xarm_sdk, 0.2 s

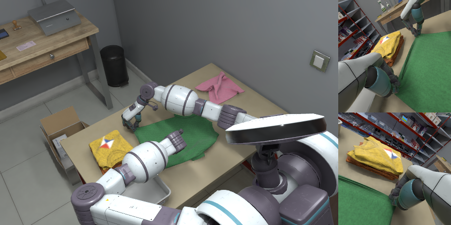R 933 -6 37, 2 3 -100, 36 93 3, 0, tips 19 49 153, 31 57 153, 6 63 154. L 663 50 39, 1 0 -100, -83 -56 -1, 0, tips 19 -47 154, 32 -60 154, 6 -62 155. Base. Camera -140 536 1307, 57 -42 -70, -63 -77 -5
right.set_servo_cartesian([933.3, -6.1, 37.3, 178.2, 0.3, 159.0])
right.set_gripper_position(0)
right.move_thumb(19.1, 49.2, 153.0)
right.move_index(31.4, 56.6, 152.9)
right.move_middle(5.8, 62.8, 154.3)
left.set_servo_cartesian([663.3, 50.5, 38.7, -179.4, -0.5, -56.1])
left.set_gripper_position(0)
left.move_thumb(19.3, -47.4, 153.6)
left.move_index(31.6, -60.4, 154.3)
left.move_middle(5.9, -62.0, 155.2)
base.move(0.0, 0.0, 0.0)

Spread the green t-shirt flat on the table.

right.set_servo_cartesian([933.6, -4.1, 32.4, 178.1, 0.4, 159.0])
right.move_thumb(23.1, 64.2, 147.0)
right.move_index(29.4, 51.6, 150.9)
right.move_middle(5.8, 61.8, 152.3)
left.set_servo_cartesian([663.6, 52.5, 33.7, -179.4, -0.5, -56.1])
left.move_thumb(23.3, -65.4, 146.6)
left.move_index(29.6, -53.4, 151.3)
left.move_middle(5.9, -60.0, 152.2)
base.move(0.0, 0.1, 0.0)
